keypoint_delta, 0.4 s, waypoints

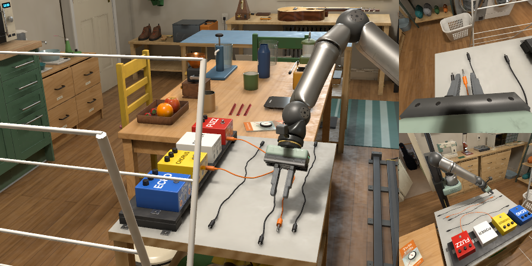R 186 623 1163, -28 74 -61, -91 0 42, 23. Base. Camera 712, -1 36 93, 100 4 0

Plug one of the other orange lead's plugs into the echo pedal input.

R492513501523501498519501486
